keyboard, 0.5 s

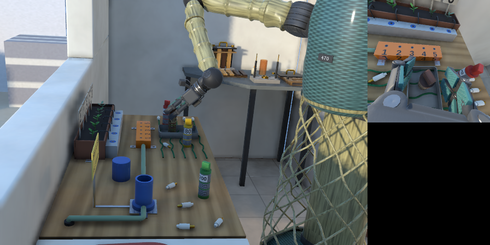R -19 522 1657, -70 71 13, 19 1 98, 70. Camera 633, 2 33 95, 100 -6 0

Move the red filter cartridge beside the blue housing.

> d2 r47 w17 e12 z5
